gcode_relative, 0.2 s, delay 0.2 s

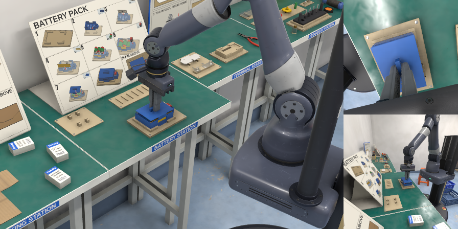R 468 79 62, 1 0 -100, 97 -23 1, 7. Camera -287 1306 1081, 40 -70 -59, -85 -53 6

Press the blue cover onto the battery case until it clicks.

G91 G1 X-0.4 Y0.9 Z-4.0 A0.0 B0.0 C0.0 S0.0
